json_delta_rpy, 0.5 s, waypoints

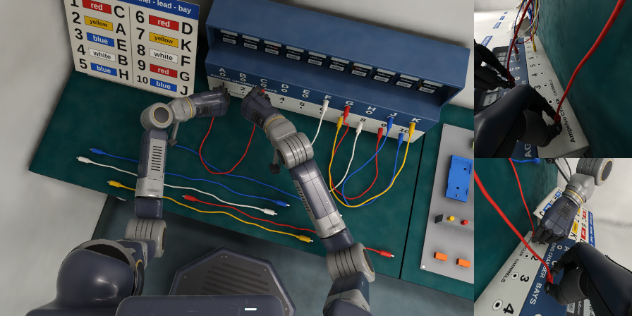R 611 76 132, 83 3 -56, -1 100 3, 1, tips 14 35 124, 16 58 126, 7 45 64, -10 43 57, -22 41 51. L 627 195 51, 83 0 -56, -2 100 -3, 0, tips 16 -37 124, 16 -58 126, 7 -45 62, -10 -43 56, -22 -42 51. Base. Camera 149 -9 1148, 27 9 -96, 29 -96 -1

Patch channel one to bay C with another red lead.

{"right": {"position": {"x": 1.4, "y": 0.2, "z": -1.0}, "rotation": {"roll": 0.0, "pitch": 0.1, "yaw": 0.0}, "grip": 0.00, "thumb": {"thumb_x": 0.8, "thumb_y": 8.6, "thumb_z": -2.6}, "index": {"index_x": 1.2, "index_y": -8.5, "index_z": -1.9}, "middle": {"middle_x": -0.1, "middle_y": -0.1, "middle_z": -0.4}, "ring": {"ring_x": -0.1, "ring_y": -0.1, "ring_z": -0.1}, "little": {"little_x": 0.5, "little_y": -0.7, "little_z": -0.3}}, "left": {"position": {"x": 6.8, "y": 2.4, "z": 0.5}, "rotation": {"roll": 0.1, "pitch": -0.5, "yaw": 0.5}, "thumb": {"thumb_x": 4.3, "thumb_y": -30.7, "thumb_z": -15.0}, "index": {"index_x": 6.9, "index_y": 32.8, "index_z": -16.9}, "middle": {"middle_x": -0.1, "middle_y": 0.0, "middle_z": 0.8}, "ring": {"ring_x": -0.1, "ring_y": -0.3, "ring_z": 0.5}, "little": {"little_x": 0.9, "little_y": 0.3, "little_z": 0.4}}, "base": {"forward": 0.2, "left": 0.0, "turn_left": 0.0}}
